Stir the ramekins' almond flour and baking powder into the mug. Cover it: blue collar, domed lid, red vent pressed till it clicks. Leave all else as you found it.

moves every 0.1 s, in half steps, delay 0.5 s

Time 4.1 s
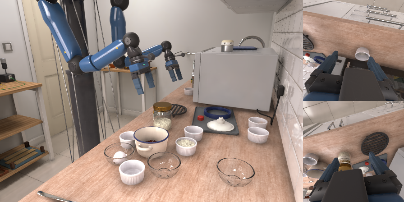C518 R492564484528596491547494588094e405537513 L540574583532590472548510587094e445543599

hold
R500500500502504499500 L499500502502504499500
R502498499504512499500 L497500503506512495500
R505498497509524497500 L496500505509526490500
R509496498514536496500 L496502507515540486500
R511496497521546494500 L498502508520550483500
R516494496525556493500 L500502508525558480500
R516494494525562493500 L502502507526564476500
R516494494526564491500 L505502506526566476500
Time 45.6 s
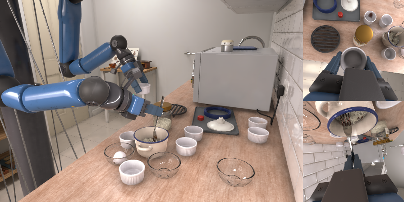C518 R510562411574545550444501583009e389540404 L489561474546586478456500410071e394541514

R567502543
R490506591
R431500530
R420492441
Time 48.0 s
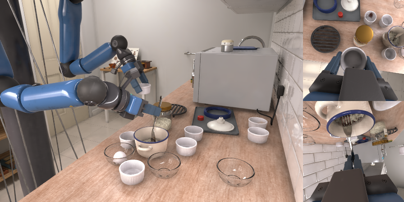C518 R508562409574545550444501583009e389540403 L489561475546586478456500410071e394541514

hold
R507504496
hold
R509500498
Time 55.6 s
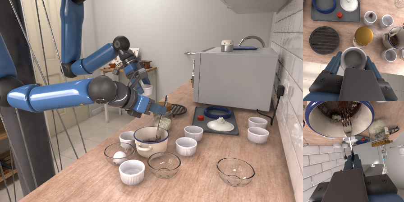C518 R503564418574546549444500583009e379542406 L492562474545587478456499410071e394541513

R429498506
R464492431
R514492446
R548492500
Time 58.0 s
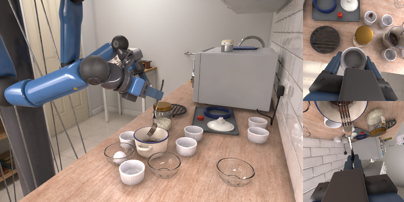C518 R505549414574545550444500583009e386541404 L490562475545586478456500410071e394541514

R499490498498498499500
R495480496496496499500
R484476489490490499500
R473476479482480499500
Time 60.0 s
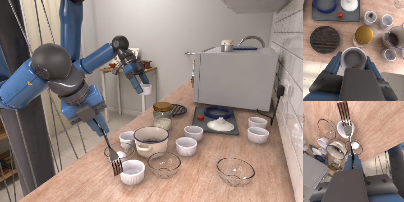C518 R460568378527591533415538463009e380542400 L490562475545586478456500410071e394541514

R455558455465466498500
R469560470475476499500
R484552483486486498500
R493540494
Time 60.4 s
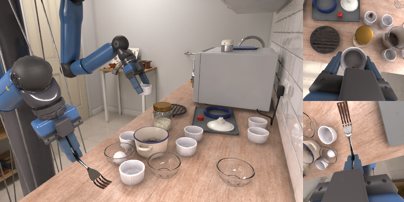C518 R444579363522597507439519423009e369543407 L490562475545586478456500410071e394541514

R498526499
R500514500498500499525
R500506500
hold
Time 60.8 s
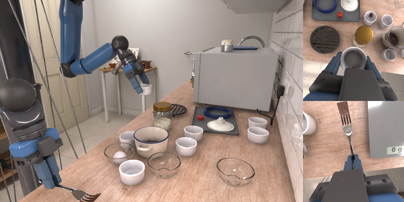C518 R436592355523597491460501409009e362543413 L490562475545586478456500410071e394541514

hold
hold
hold
hold
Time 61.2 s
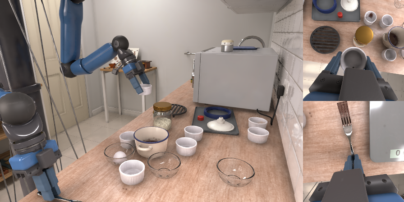C518 R435597354524596489461500408009e361543414 L490562475545586478456500410071e394541514

hold
hold
hold
R501500498
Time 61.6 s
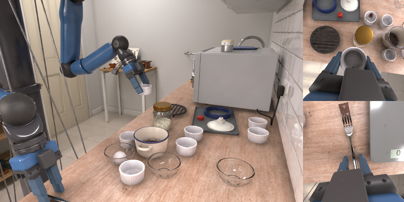C518 R435597354524596489460500408034e361543414 L490562475545586478456500410071e394541514

hold
hold
hold
R498490501
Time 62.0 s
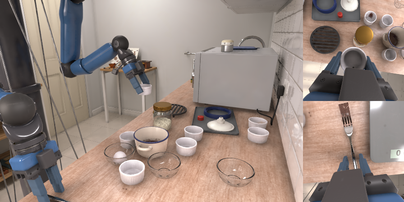C518 R435597354524596489460500408034e361543414 L490562475545586478456500410071e394541514

R495476503
R493454504
R493432508
R503410511499502496500
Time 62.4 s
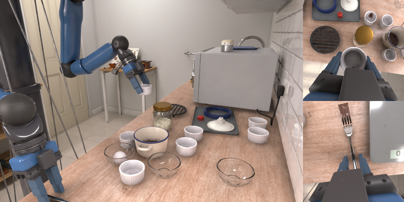C518 R435597354524596489460500408034e362543414 L490562475545586478456500410071e394541514

R515396513497504491500
R526400512494506486500
R534414512494506486500
R531436509495504488500
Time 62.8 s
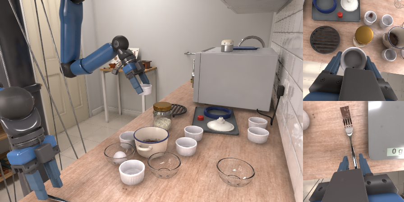C518 R434589355524596489460500408034e361543414 L490562475545586478456500410071e394541514

R521458506497502491500
R510480503
hold
hold
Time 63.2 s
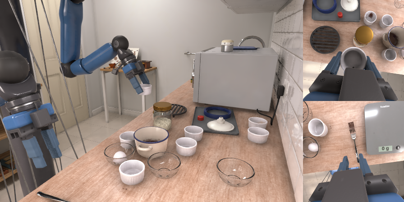C518 R439566358532593484457500410034e363543412 L490562475545586478456500410071e394541514

R500500500
hold
B500503500
B500508500
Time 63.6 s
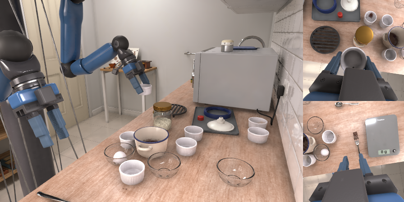C518 R442560359536592482456500410034e364543411 L490562475545586478456500410071e394541514

B500514500
B500520500
B500526500
B500532500
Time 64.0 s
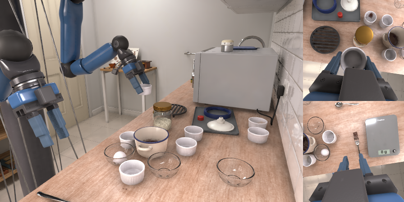C518 R442560359536592482456500410034e364543412 L490562475545586478456500410071e394541514

B500536500
B501540500
B501544500
B500547500
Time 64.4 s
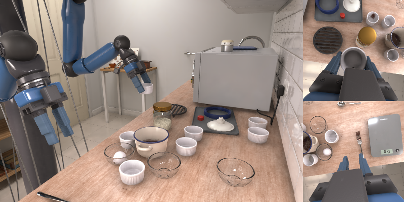C518 R445560364536592483456500410034e368543419 L493562480546586478456500410071e398541521

B500551500
B500554500
B500556500
B500557500
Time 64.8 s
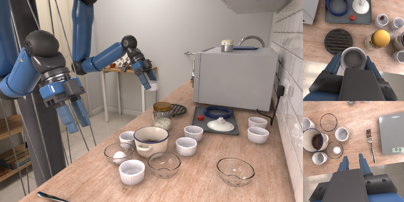C518 R453560380536592482456500410034e376543435 L501562496545586478456500410071e406541537

B501558500
B501559500
B500559500
B500558500
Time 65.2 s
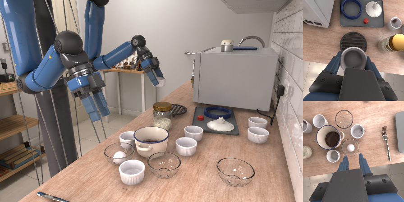C518 R463560400536592482456500410034e386543456 L511562516545586478456500410071e416541558

B500556500
B500554500
B500552500
B501549500
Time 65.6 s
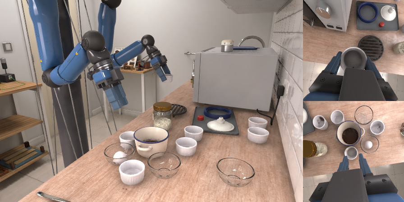C518 R475560424536592482456500410034e398543479 L523562540545586478456500410071e428541582

B501546500
B500541500
B500537500
B500532500
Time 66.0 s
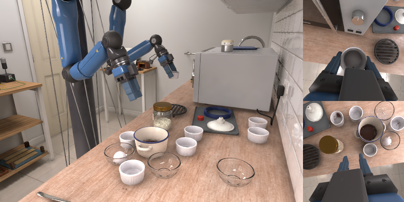C518 R487560449536592482456500410034e408543501 L535562565545586477456499410071e438541603

B500527500
B500522500
B500516500
B500510500
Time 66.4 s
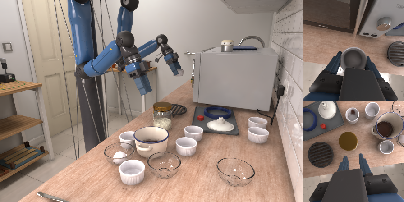C518 R495560464536592482456500410034e417543518 L543562580545586477456499410071e447541620

B500505500
hold
hold
hold
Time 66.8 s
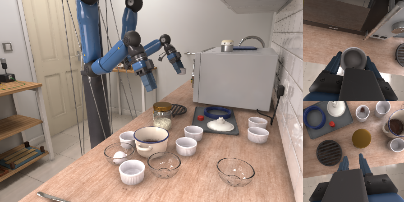C518 R499560474536592482456500410034e421543527 L548562590545586477456499410071e451541629

hold
hold
R516502503 L504512499
R533508501 L510528495
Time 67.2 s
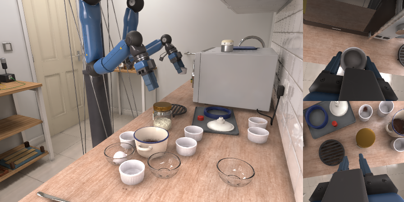C518 R500560475536592482456500410034e422543528 L548562591545586478456500410071e452541630

R558514502 L516548488
R580520505 L524566484
R601524505 L532580482
R617528507 L537586482500500500500
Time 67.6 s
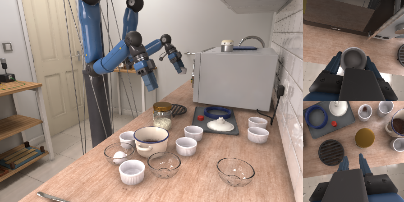C518 R501561476536592482456500410034e423543528 L549563591545586478456500410071e452541630

R623528507 L535580481
R621528507 L532566484
R619528508 L524548488
R617528507 L517534491
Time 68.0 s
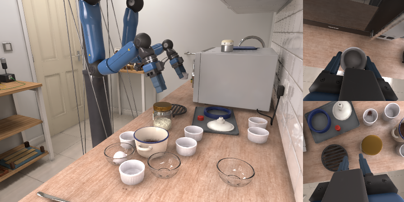C518 R515564476536592482456500410034e433543522 L552574589545586478456500410071e454541630

R605524506 L508520494
R588520505499500498500 L505510497500500500523
R565514505
R541508502
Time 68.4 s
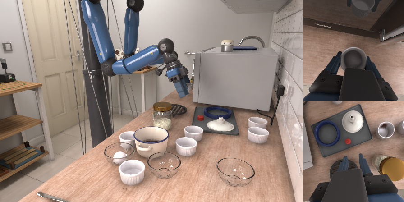C518 R542571477535592482456500410034e452538516 L560591585545586478456500410071e460542628

R518504501
hold
R498498499
hold
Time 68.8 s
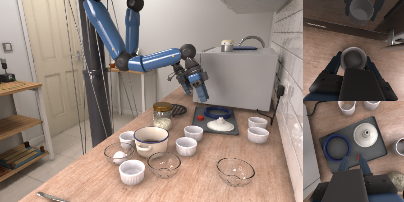C518 R565576478536592482456499410034e468531513 L562595584545586478456500410071e462543627

hold
hold
R502508499500500500496 L496492501
R505518497 L491480503
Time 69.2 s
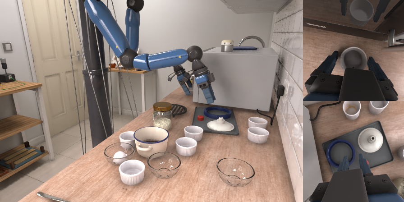C518 R567577479536591482456500410034e470530512 L562595584545586478456500410094e462543627

R507528496 L481458507
R509538497 L474438511500502500500
R514548496 L466420517
R514552494 L460410522
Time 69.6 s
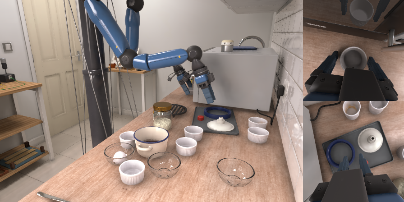C518 R568578478536591482456500410034e470530512 L562595584545586478456500410094e461543627

R512544493 L460414522
R512534495501500498470 L465424521
R507522498 L475446515
R502512499 L485466510
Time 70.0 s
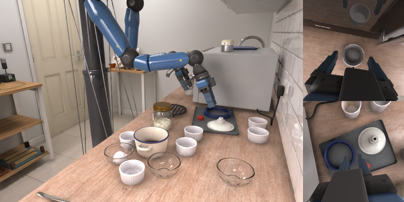C518 R570585478536591482456500410030e472528511 L557584586545586477456500410094e456542629

R498514499 L494484505
hold
hold
hold
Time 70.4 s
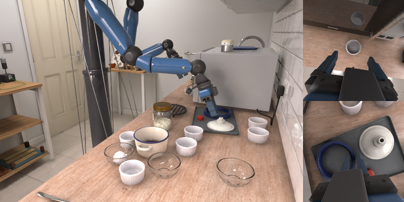C518 R573593476537591482456500410009e476526510 L549565591545586477455500410094e452541631

hold
hold
hold
L503500497
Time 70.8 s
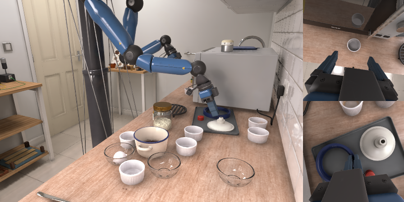C518 R573593476538591482456500410008e476526510 L548563592545586477455500410094e451541631

L506500495
hold
L503502497
hold
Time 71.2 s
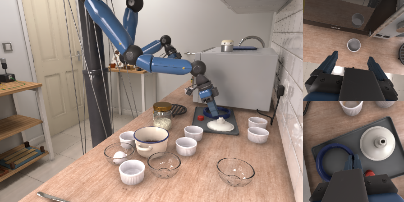C518 R573593476538591482456500410008e476526510 L548563592545586477455500410094e451541631

hold
R498506499
R498496499
R495474496
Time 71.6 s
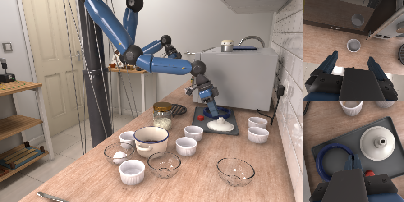C518 R573593476538591482456500410008e476526510 L548563591545586477455500410094e452541630

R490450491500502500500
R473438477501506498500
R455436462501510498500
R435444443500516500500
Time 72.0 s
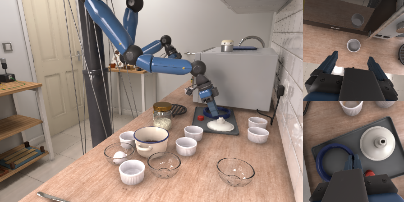C518 R573593476537591482456500410008e476526510 L548563591545586477455500410094e452541631

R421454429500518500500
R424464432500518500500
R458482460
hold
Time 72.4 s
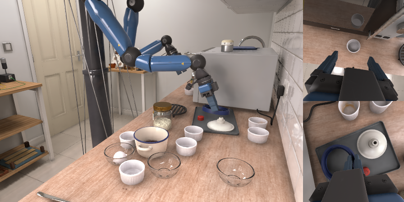C518 R569583472537591481453501412010e470529510 L548563591545586477455500410094e452541630

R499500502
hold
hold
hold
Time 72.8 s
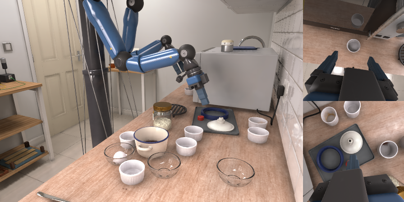C518 R553573459535591477443501418000e462533508 L548563591545586477455500410094e452541631

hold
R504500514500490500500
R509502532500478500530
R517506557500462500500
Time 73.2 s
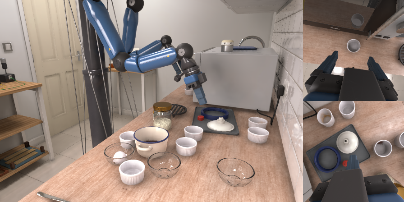C518 R553573459535591476442501418000e462533508 L548563591545586477455500410094e452541631

R523508578500446500500
R528508596499432502500
R529510607499426502500
R526510602500430500500
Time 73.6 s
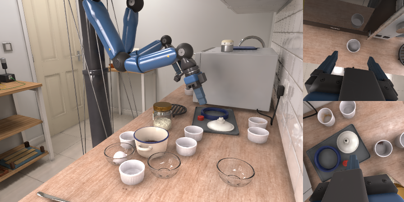C518 R554573461536591478447501415000e462534508 L548563591545586478455500410094e452541631

R522508588500438500500
R515504563500454500500
R510502538500472500500
R503502518502486501500
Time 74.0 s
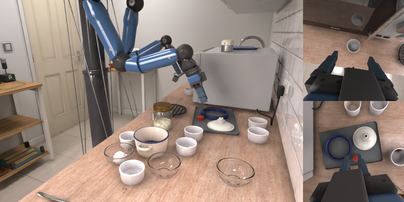C518 R560575482541591498495500400030e462534512 L548563591545586477455500410094e452541631

R500500506
hold
hold
R502506501
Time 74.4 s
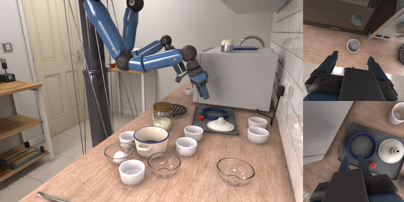C518 R564577496539591511529499404030e465533513 L548563591545586477455500410094e452541631

R506516502
R511530505
R515540506
R517548507498502499500
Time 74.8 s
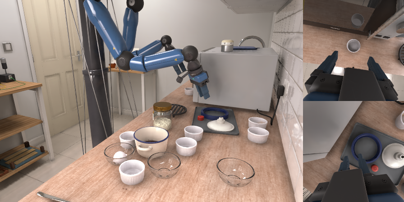C518 R564577498538591513533500405030e466533513 L548563591545586477455500410094e452541631

R517552507
R513546504
R512534503
R508522502
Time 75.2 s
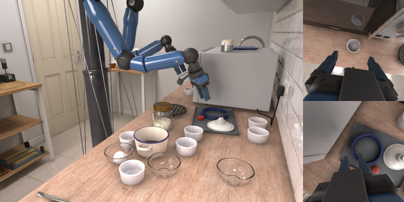C518 R566583499538591514533500405030e467532513 L548563591545586477455500410094e452541631

R504512501
hold
hold
R500500500500500500470
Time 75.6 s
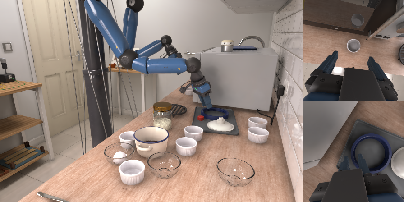C518 R570593500539591513532500405030e470530513 L548563591545586477455500410094e452541631

hold
hold
hold
hold
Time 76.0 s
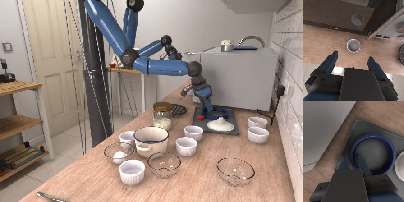C518 R570595500539591512532499405030e471530513 L548563591545586477455500410094e452541631

hold
hold
hold
R499490502
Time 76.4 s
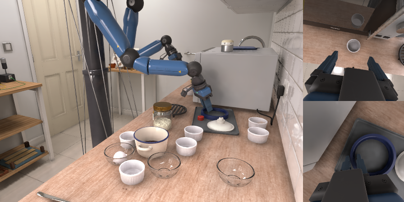C518 R570595500539591512532500405015e471529513 L548563591545586477455500410094e452541631

R498480499
R493466494500502500500
R488452484500506500500
R477442466500514500500
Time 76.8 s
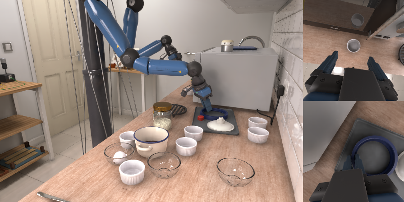C518 R570595500539591513532500405014e471529513 L548563591545586477455500410094e452541631

R464438446500524500500
R451442427500532500500
R441450412500540500500
R435454404500542500500
